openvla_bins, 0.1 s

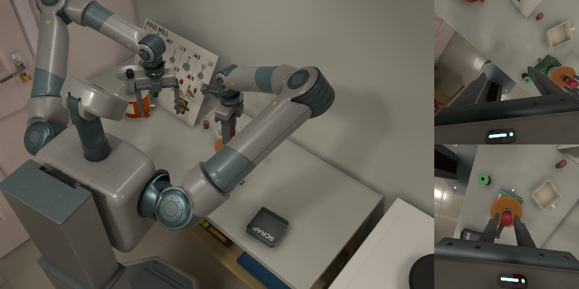R 42 -27 1428, 1 69 72, 44 -65 62, 39. L -202 -118 1423, 0 69 73, 99 -11 10, 111. Base. Camera 1217, 0 -69 -72

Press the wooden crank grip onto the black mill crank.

128 122 122 128 128 128 78 128 128 128 128 128 128 222 128 128 128
